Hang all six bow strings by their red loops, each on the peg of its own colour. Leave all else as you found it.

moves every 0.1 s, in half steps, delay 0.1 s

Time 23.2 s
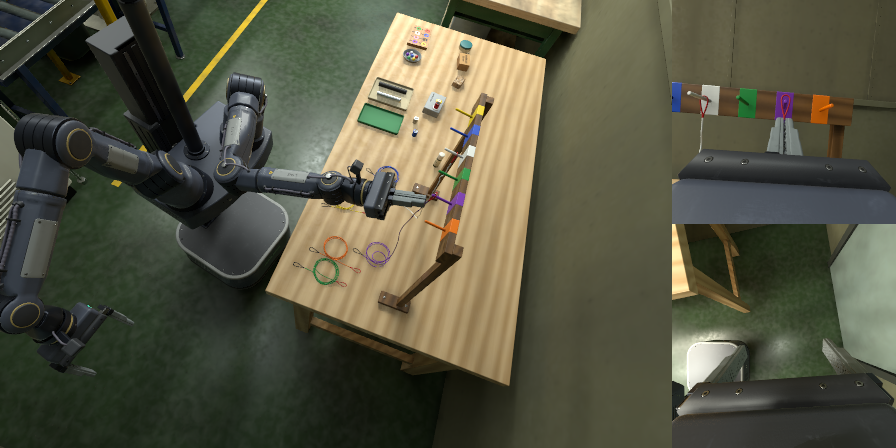C563 R394716270531594485456500410110e384635353 L571664345588466468466500406001e451710388

L525508494500500500518
L514504498
hold
hold
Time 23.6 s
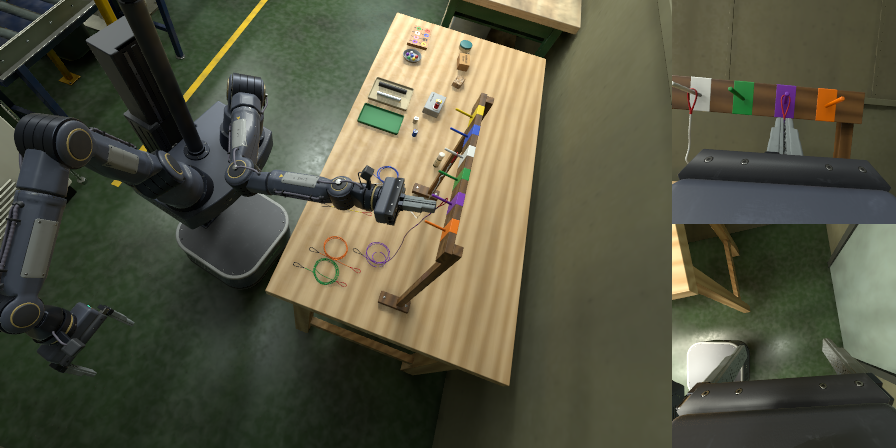C563 R394716270531594485456500410110e384635353 L576665343588466468466500406002e455712389

hold
L498500504
hold
hold
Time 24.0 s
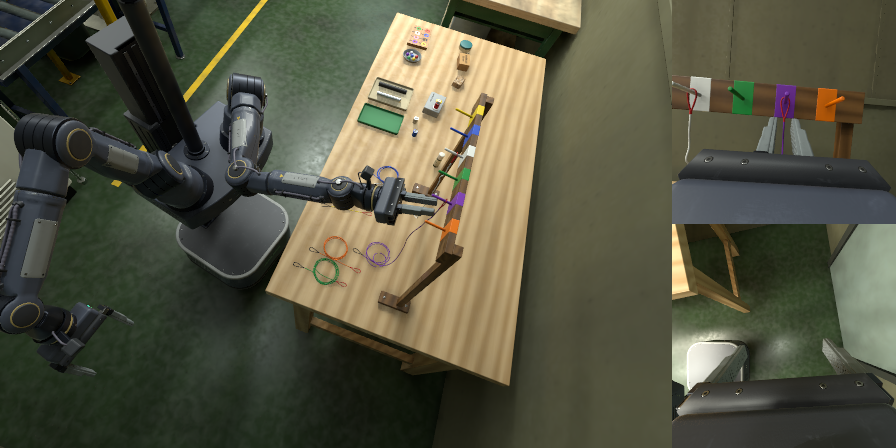C563 R394716270531594485456500410110e384635353 L576665343588466468466500406019e455712389

hold
hold
hold
hold
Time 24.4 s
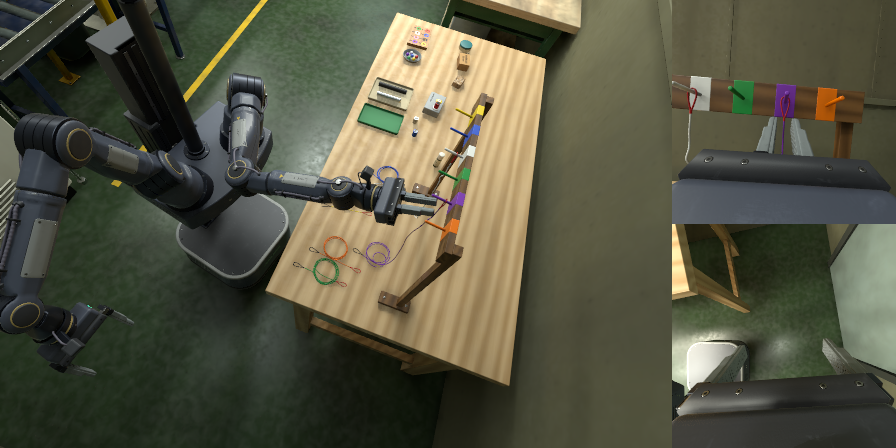C563 R394716270531594485456500410110e384635353 L576666343588466468466500406019e455712389

hold
hold
hold
hold
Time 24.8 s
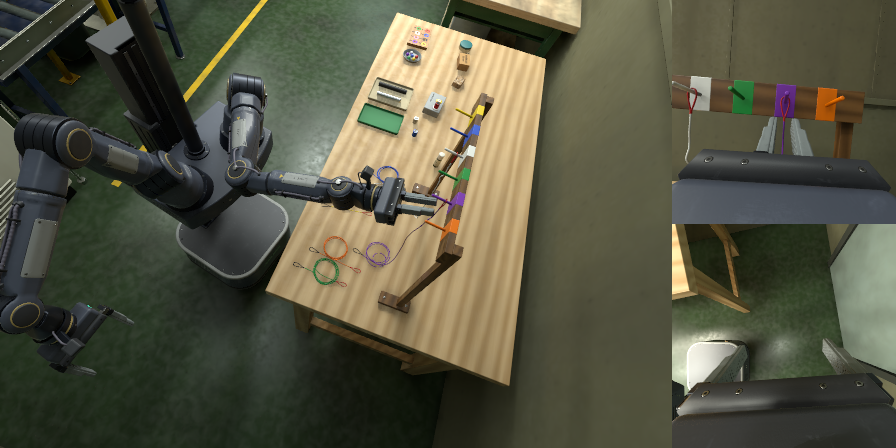C563 R394716270531594485456500410110e384635353 L576665343588466468466500406019e455712389

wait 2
L467500513501500503500
L440508525502500505500
L436528523506500516500
L454554514511500527500
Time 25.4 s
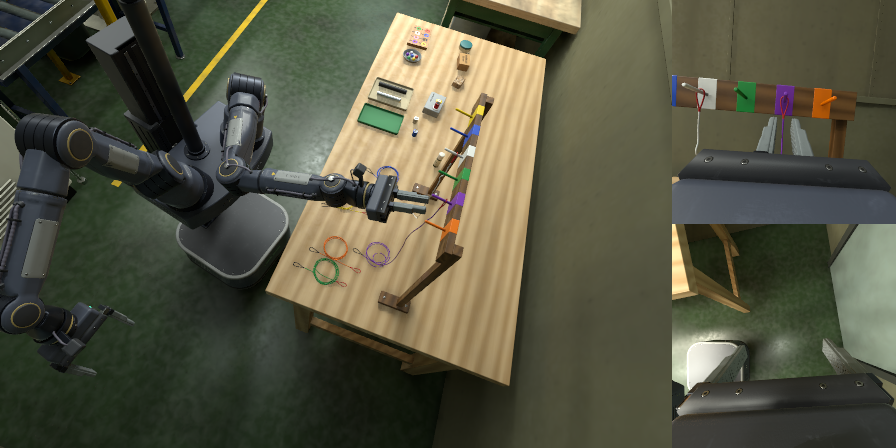C563 R393716270531594485456500410110e384635353 L568667346589469467466500406019e442707388

L468564503515502534500
L479568497514500535500
L486566496513500537500
L486564496513500537500
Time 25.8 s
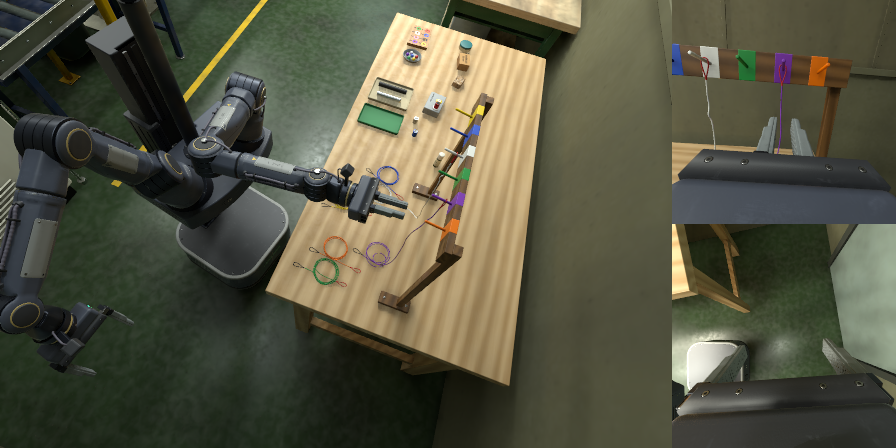C563 R394716270531594485456500410110e384635353 L561681346594495465465501406019e433685394

L484564497514502535500
L485566495514502535500e534404545
L484566497513500537500
L484562497514500535500
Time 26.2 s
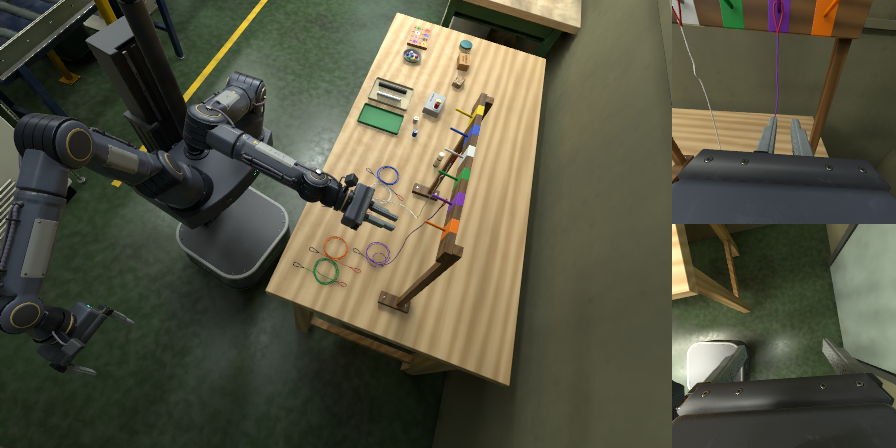C563 R393716270531594485456500410110e384635353 L558696344591524465464501407019e439665403

L483562499514502535500
L483562499514502535500
L481564498514500535500
L481562498514500535500
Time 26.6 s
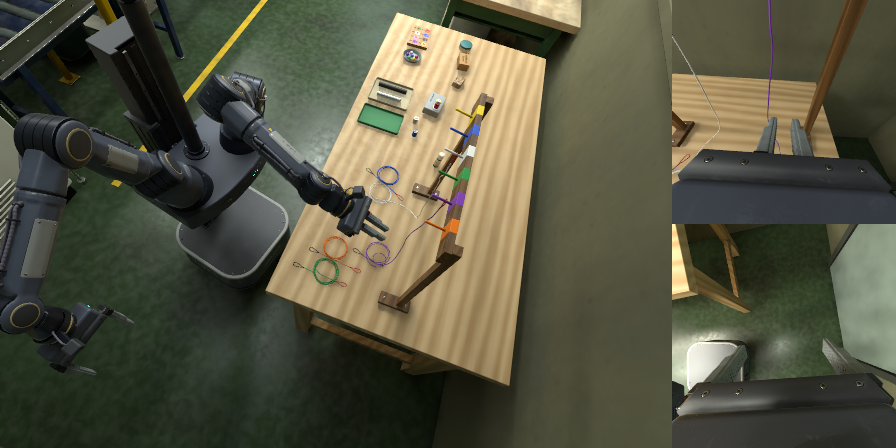C563 R394716270531594485456500410110e384635353 L555710343581549469463502407019e452655410

L481564498513502537500
L480562500512502535500
L480560500512500535500
L478560499514500535500
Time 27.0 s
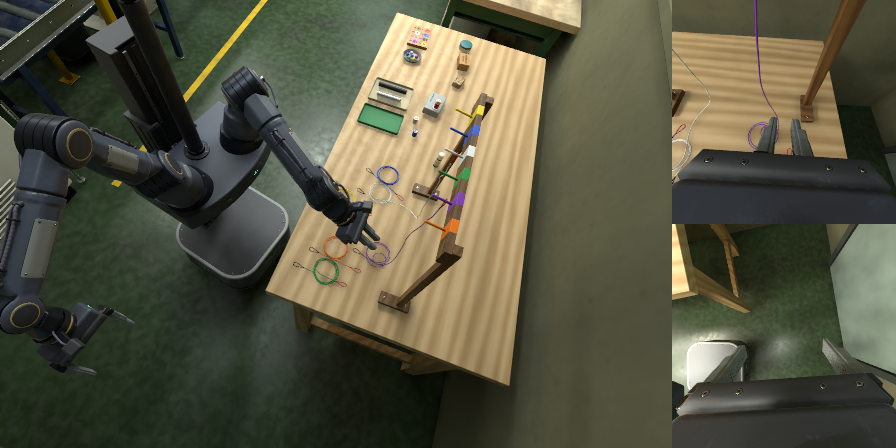C563 R394716270531594485456500410110e384635353 L550724342565572475462502408019e466655413

L478562499514502535500
L478562499512502535500
L479560501512500535500
L478558501514500535500
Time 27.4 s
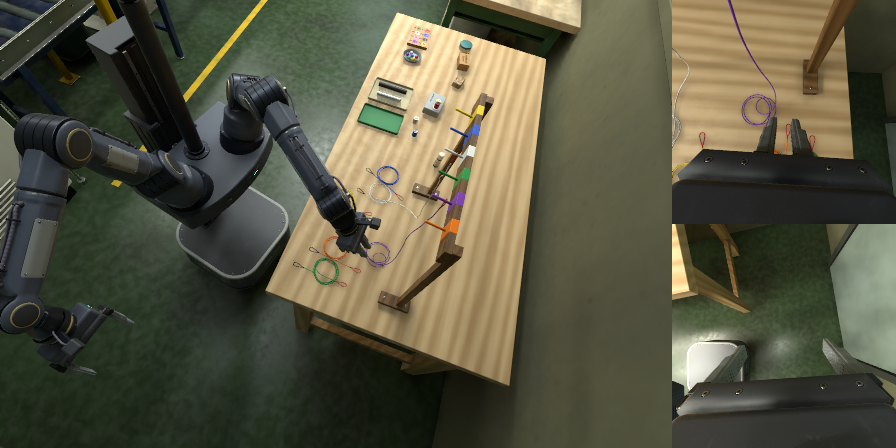C563 R394716270531594485456500410110e384635353 L546738341543588483461501408019e478663411

L478558499512502535500
L478556499512502535500
L482544500511500527500
L486534502509500519500
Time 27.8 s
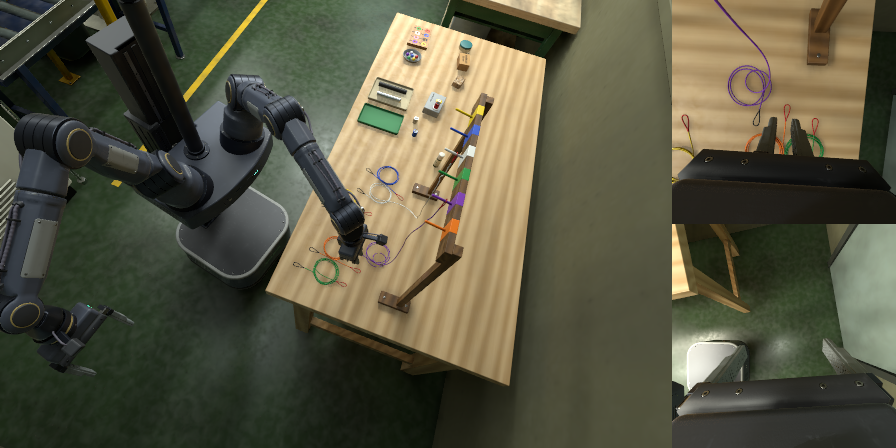C563 R394716270531594485456500410110e384635353 L542749341522597491460501408019e485672409

L492518503504500511500
hold
hold
hold
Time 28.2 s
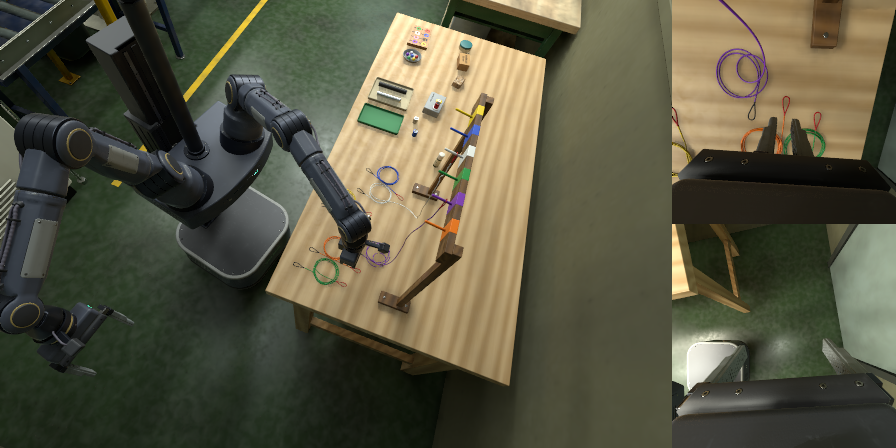C563 R394716270531594485456500410110e384635353 L540753341513599495460501408019e489680407

L494518504
L487538505
L484552506498502499500
L485554504
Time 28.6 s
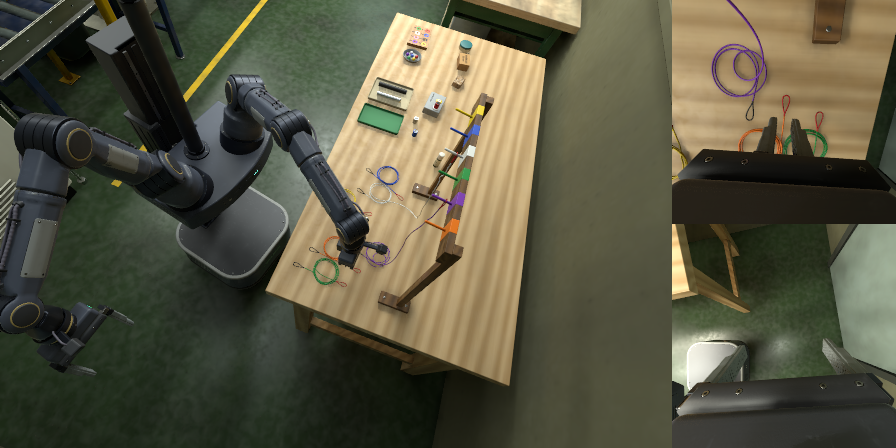C563 R394716270531594485456500410110e384635353 L538759341513599495460501408019e488680407

L489548504
L495532502
L498516504
hold
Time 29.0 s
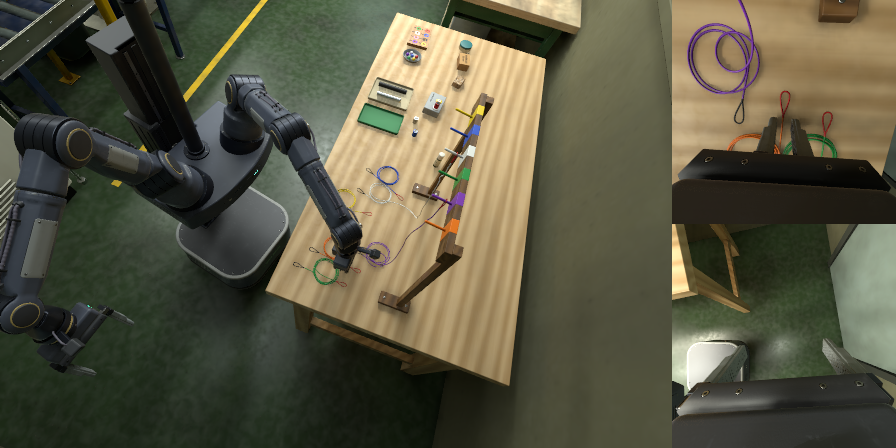C563 R394716270531594485456500410110e384635353 L537768341513599494460500409019e488682405

hold
L499500502500500500480
hold
hold
hold
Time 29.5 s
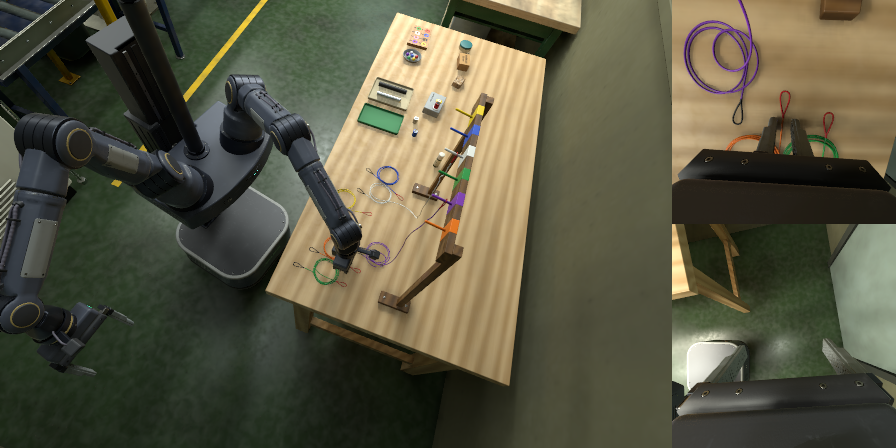C563 R394716270531594485456500410110e384635353 L537768341513599494460500409010e488682405

L501500503
hold
hold
hold
L496466505498500495500
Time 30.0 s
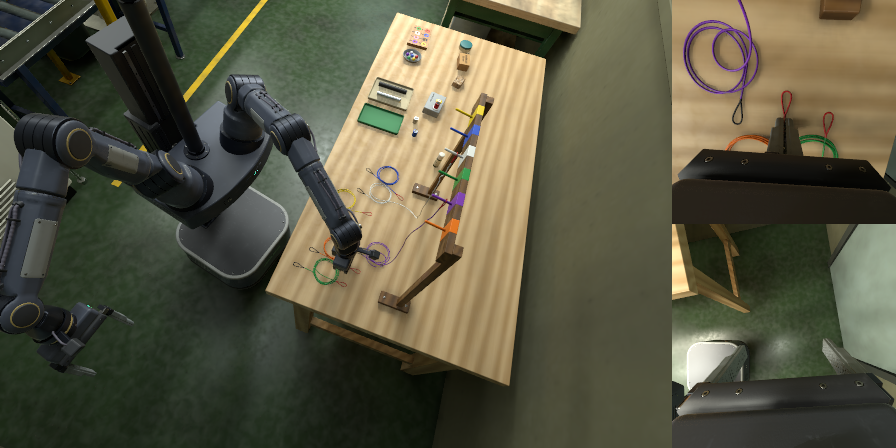C563 R393716270531594485456500410110e384635353 L537768341513599494460500409001e488682405

L492430507494500488500
L496400503491498481500
L507396499489498473500
L517394492487498467500
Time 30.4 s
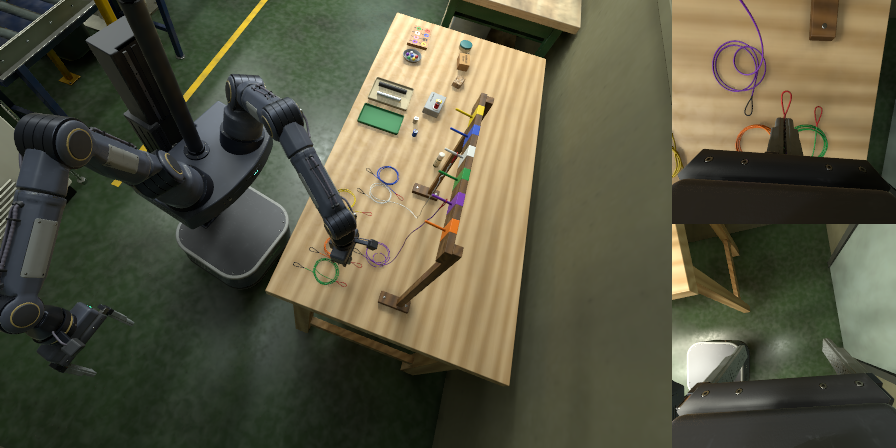C563 R394716270531594485456500410110e384635353 L537750341527596488460500408001e480667410

L522406491488498465500
L525410490486498465500
L525408490486498465500
L527402490484498464500
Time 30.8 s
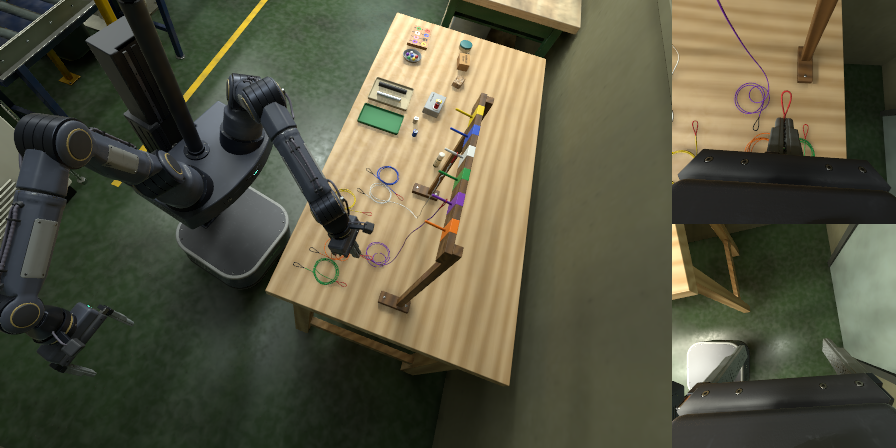C563 R394716270531594485456500410110e384635353 L542730338551584480462501408001e469657412

L524404491486498465500
L524400491486498465500
L524400491486498465500
L524392491487498463500
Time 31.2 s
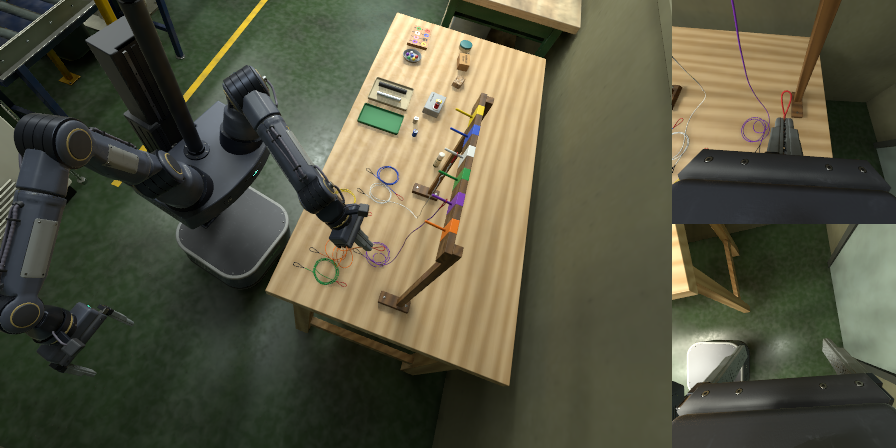C563 R394716270531594485456500410110e384635353 L547709336571565472463500407001e460653413

L521390492486498465500
L521386492484498464500
L523384493486498465500
L521382492486498465500
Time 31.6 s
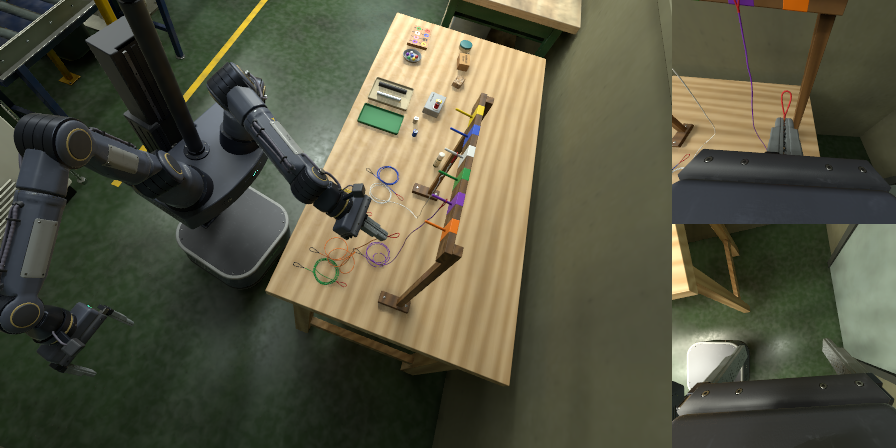C563 R393716270531594485456500410110e384635353 L552684334585541468465500407001e452652413

L519384493486498465500
L516400494489498471500
L512420497491500478500
L506456501494500488500
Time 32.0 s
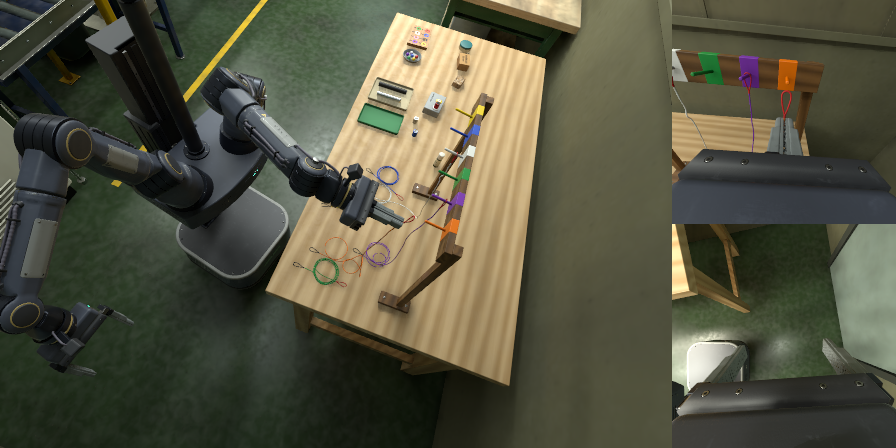C563 R394716270531594485456500410110e384635353 L556663332592519466465500406001e450654411

L501484503498500495500
hold
hold
hold
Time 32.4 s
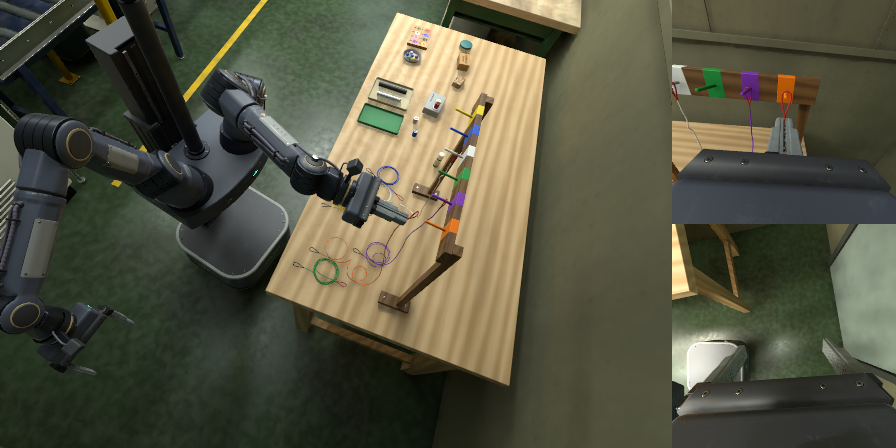C563 R394716270531594485456500410110e384635353 L556661332592517466465500406001e449655410

hold
hold
L500500504
hold
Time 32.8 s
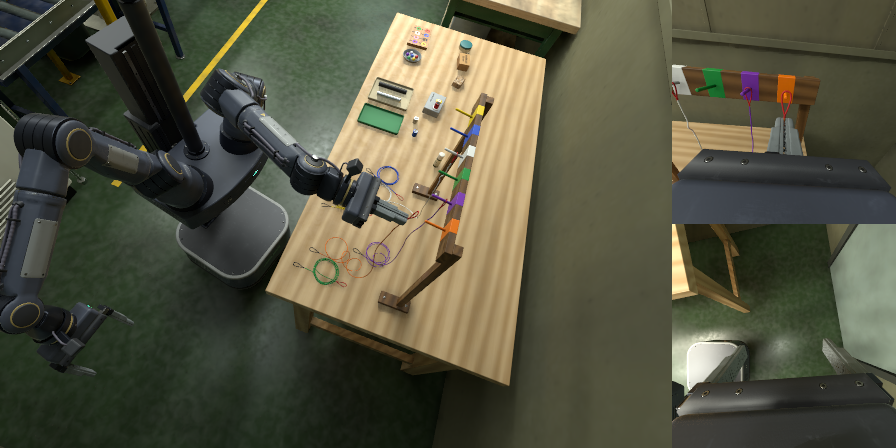C563 R394716270531594485456500410110e384635353 L556661332592517466465500406001e449655410

hold
hold
hold
hold
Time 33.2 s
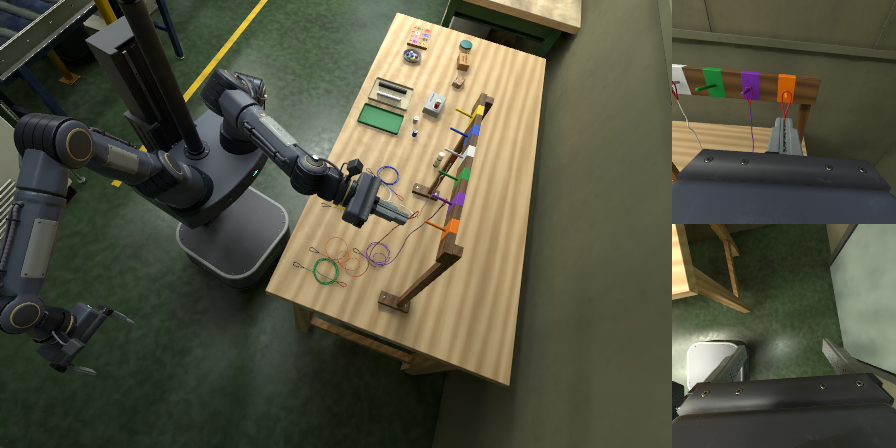C563 R394716270531594485456500410110e384635353 L556662332592517466465500406001e449655410

hold
hold
hold
hold
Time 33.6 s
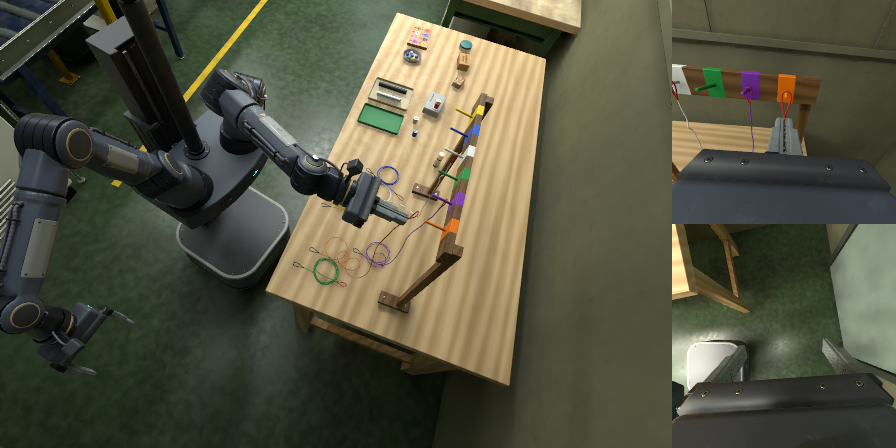C563 R394716270531594485456500410110e384635353 L556662332592517466465500406001e449655410

hold
hold
hold
hold
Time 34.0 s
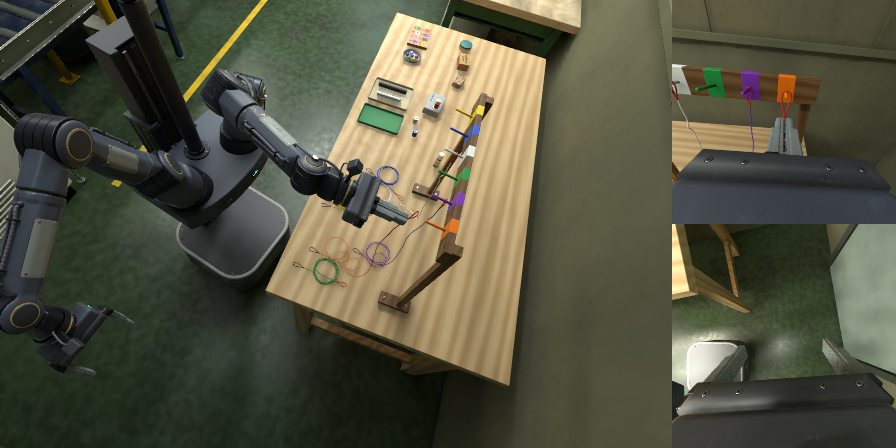C563 R394716270531594485456500410110e384635353 L556661332592517466465500406001e449655410

hold
hold
hold
hold
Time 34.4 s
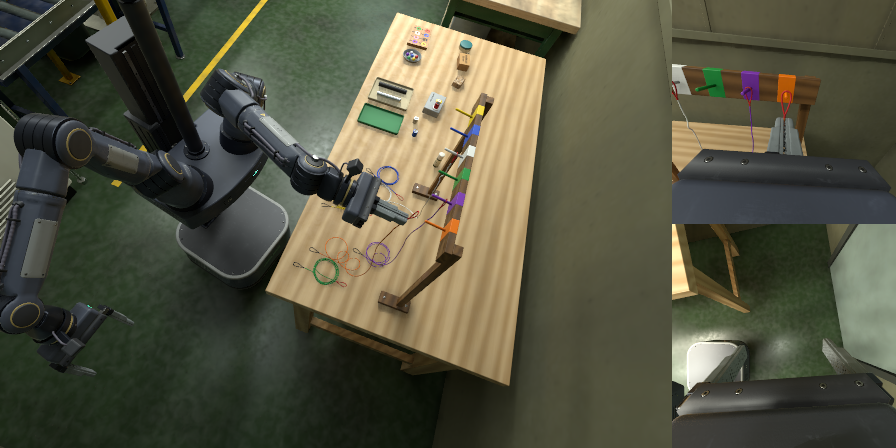C563 R394716270531594485456500410110e384635353 L556661332592517466465500406001e449655410

hold
hold
hold
L512502497
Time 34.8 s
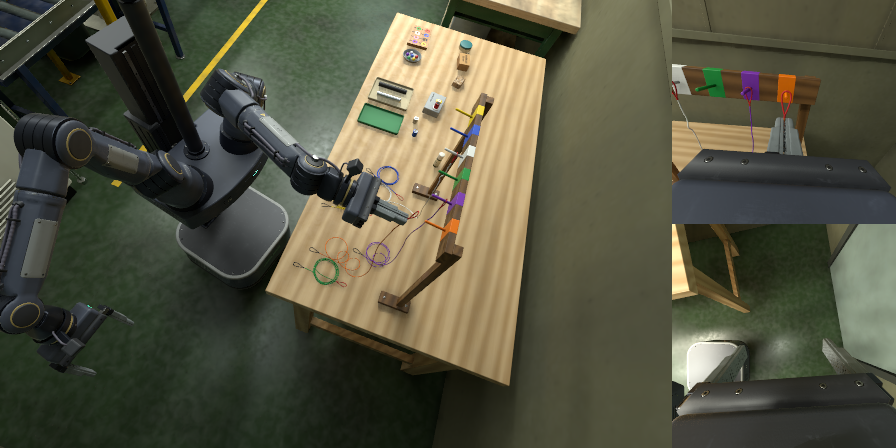C563 R394716270531594485456500410110e384635353 L556662332592517466465500406001e449655410

L527504490
L533506491
L528506491
L528504491499500502500
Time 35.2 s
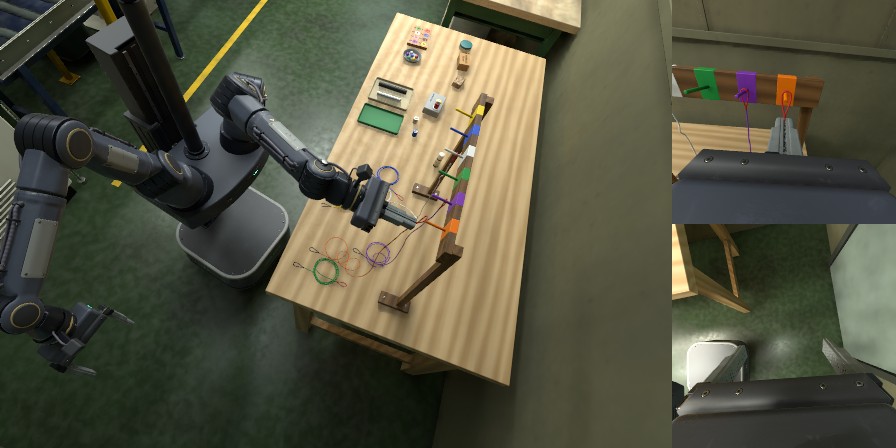C563 R394716270531594485456500410110e384635353 L562663329593517466466500406001e456658408

L533504491
L532508493500500500500
L525510494500500500518
L512506499
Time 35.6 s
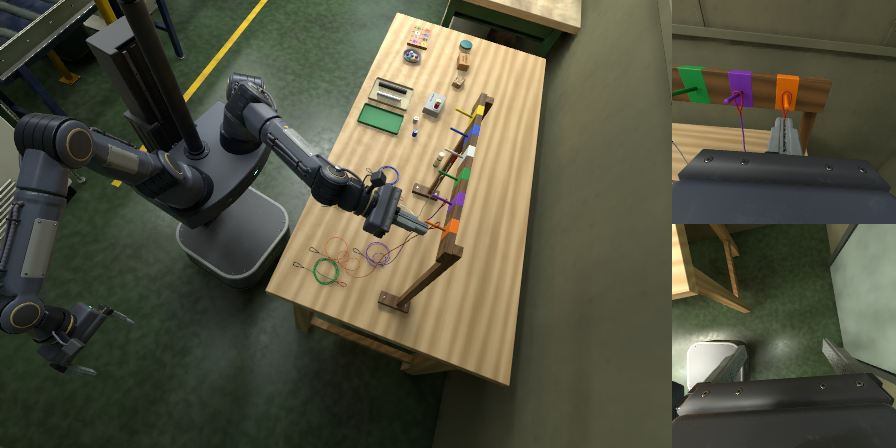C563 R394716270531594485456500410110e384635353 L569665327592518466466500406001e464662406

L503500504
hold
hold
hold
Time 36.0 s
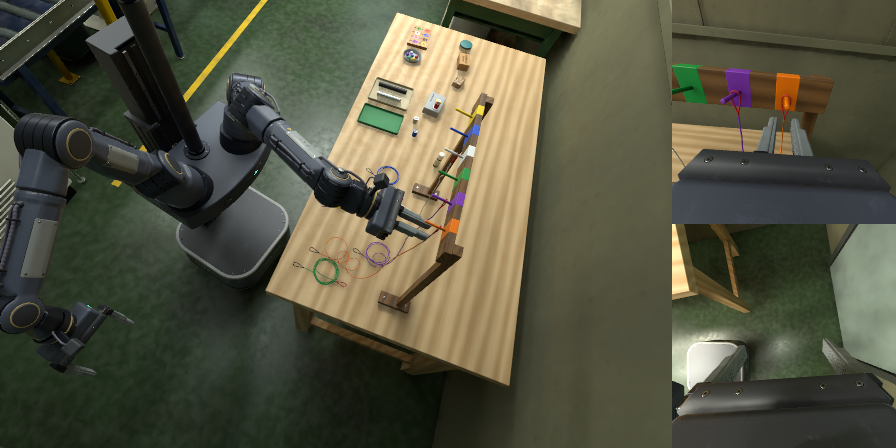C563 R393716270531594485456500410110e384635353 L570665327592518466466500406019e465662406

hold
hold
hold
hold
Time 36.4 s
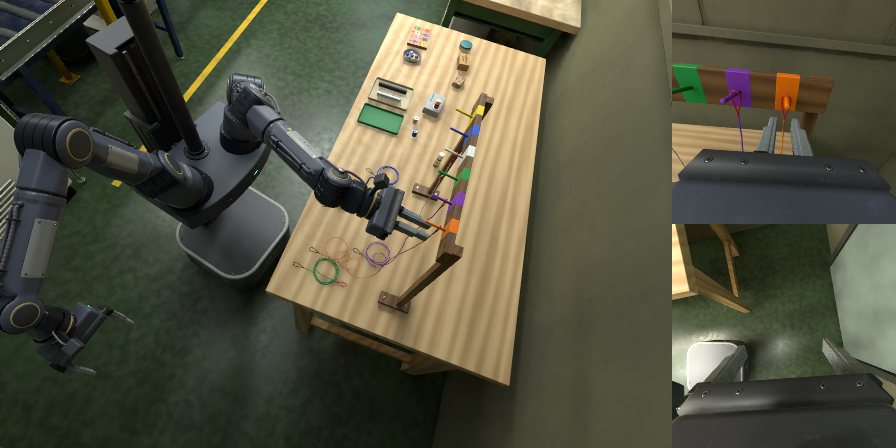C563 R394716270531594485456500410110e384635353 L570665327592518466466500406019e465662406

hold
hold
hold
hold
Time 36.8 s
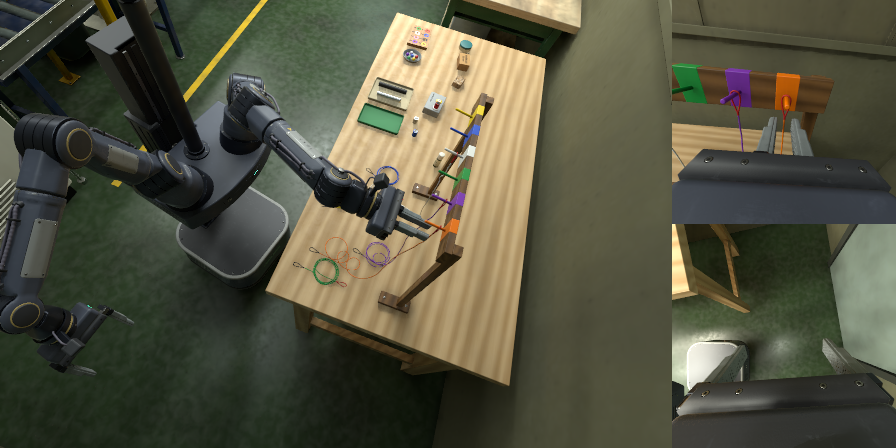C563 R394716270531594485456500410110e384635353 L570665327592518466466500406019e465662406

hold
hold
hold
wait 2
L467500513500500500504
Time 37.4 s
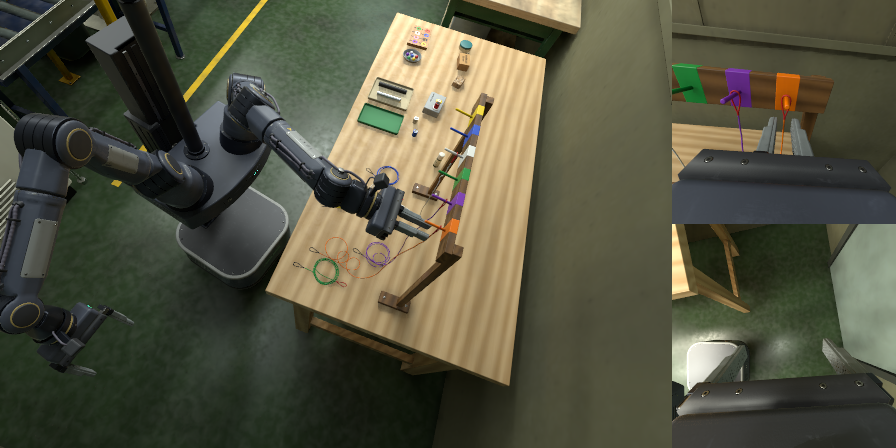C563 R394716270531594485456500410110e384635353 L570665327592518466466500406019e465662406

L439508522501500503500
L428534521505500513500
L441568517509500524500
L455590507512500530500
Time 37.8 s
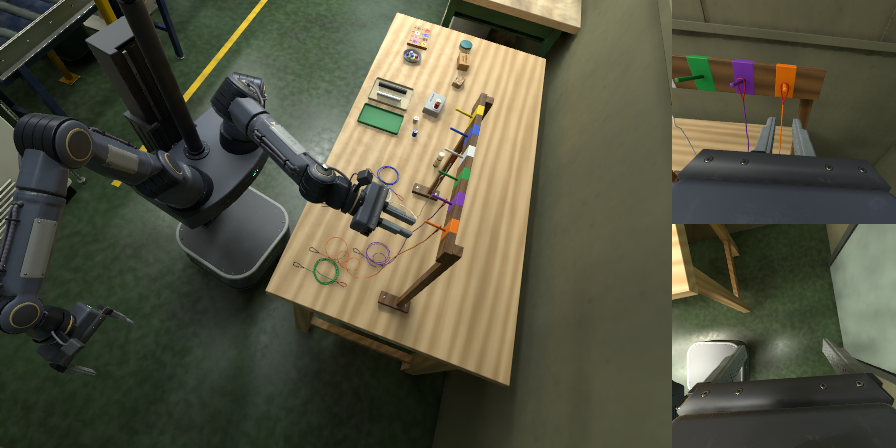C563 R393716270531594485456500410110e384635353 L559668330592522466465500406023e454657408

L467596500513500533500
L472596498512500535500
L472594498512500535500
L470596499512500535500
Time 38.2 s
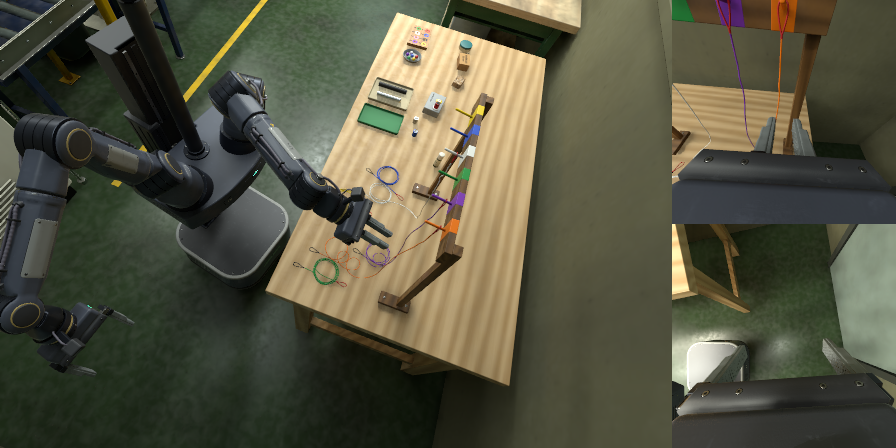C563 R394716270531594485456500410110e384635353 L550692329582549470465500406023e456656410

L470594499512500535500
L470596499514500535500
L470592497513500533500
L468594498512500535500
